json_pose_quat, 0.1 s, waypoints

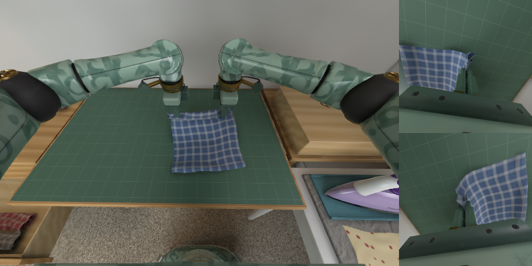R 578 -87 899, 7 0 -100, -100 1 -7, 3. L 576 82 897, 7 0 -100, 100 -1 7, 3. Base. Head 0 52. Camera 177 0 1284, 62 0 -78, 0 -100 0
{"right": {"position": [0.578, -0.087, 0.899], "rotation": [0.025, -0.705, 0.708, -0.023], "gripper": 0.003}, "left": {"position": [0.576, 0.082, 0.897], "rotation": [0.023, 0.709, 0.705, 0.024], "gripper": 0.003}, "base": [0.000, 0.000, 0.000], "head": [0.002, 0.901]}

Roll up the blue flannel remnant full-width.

{"right": {"position": [0.590, -0.087, 0.888], "rotation": [0.028, -0.705, 0.708, -0.028], "gripper": 0.006}, "left": {"position": [0.588, 0.081, 0.887], "rotation": [0.026, 0.709, 0.705, 0.026], "gripper": 0.000}, "head": [0.002, 0.902]}
